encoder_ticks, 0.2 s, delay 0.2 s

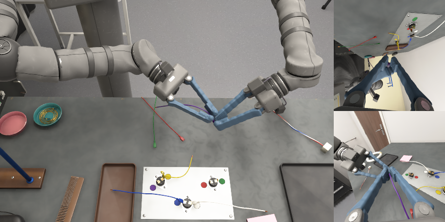R joints 79 5 -109 101 14 -73 -48, 576 204 161, 80 54 -27, 52 -84 -16, 3. L joints 64 55 -74 75 159 -78 -87, 587 227 135, 5 -86 -51, 93 -14 33, 7. Camera 950 -39 805, -54 17 -82, 30 95 0
2947,2110,805,3193,2205,1217,1499,3,2778,2670,1205,2906,3862,1165,1063,7

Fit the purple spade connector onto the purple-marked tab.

2947,2110,805,3192,2205,1216,1499,0,2764,2668,1227,2907,3851,1158,1073,22
